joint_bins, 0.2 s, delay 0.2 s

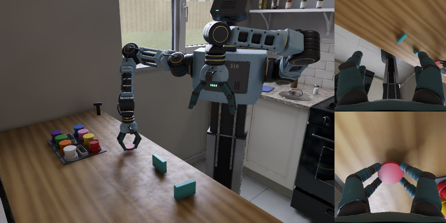R joints 48 106 -92 126 72 -50 74, 251 -434 31, 0 0 -100, 67 -75 0, 37, tips 19 -26 130, 19 27 131, -19 28 131, -19 -26 131. L joints 118 13 -97 73 -64 98 -29, 486 18 377, 0 0 -100, 0 -100 0, 112, tips 19 66 131, 19 -66 131, -19 -66 131, -19 66 131. Torso joints 815. Base. Camera 1255 165 648, -87 -34 -35, -36 93 0

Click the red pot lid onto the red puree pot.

134 127 138 101 152 116 105 48 128 127 128 128 128 128 128 128 128 128 128 128 128 127 128 127 128 129 127 255 128 128 128 128 128 128 128 128 128 128 128 128 127 128 128 128
